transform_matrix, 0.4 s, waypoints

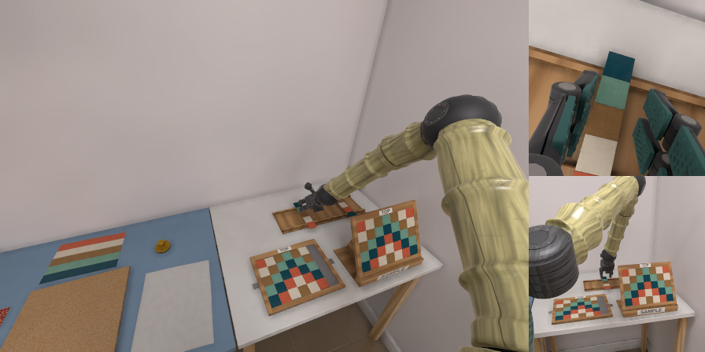R 945 -240 82, 62 17 -77, 27 -96 1, 45. Base. Camera 139 -4 802, 83 -3 -56, -4 -100 0
matrix: 0.738 0.271 0.619 0.945 0.213 -0.963 0.168 -0.240 0.641 0.007 -0.768 0.082; gripper: 0.045
base: 0.000 0.000 0.000

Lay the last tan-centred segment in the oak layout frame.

matrix: 0.738 0.271 0.618 0.956 0.213 -0.963 0.168 -0.236 0.640 0.007 -0.768 0.044
